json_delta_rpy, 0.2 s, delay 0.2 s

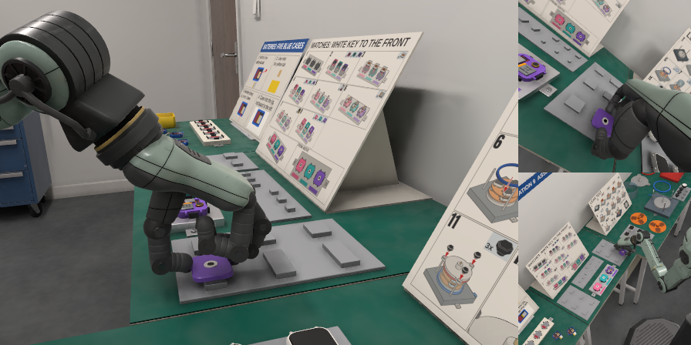R 600 -49 814, 0 0 -100, 93 38 0, 22, tips 23 27 129, 22 84 131, 8 52 81, -13 48 73. Camera 709 -461 1050, -12 95 -28, 99 12 -3

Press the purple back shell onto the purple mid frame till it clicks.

{"arm": {"position": {"x": -14.1, "y": 34.5, "z": 14.0}, "grip": 0.06, "middle": {"middle_x": 0.0, "middle_y": 0.1, "middle_z": -1.5}, "ring": {"ring_x": 0.0, "ring_y": 0.3, "ring_z": -1.9}}}
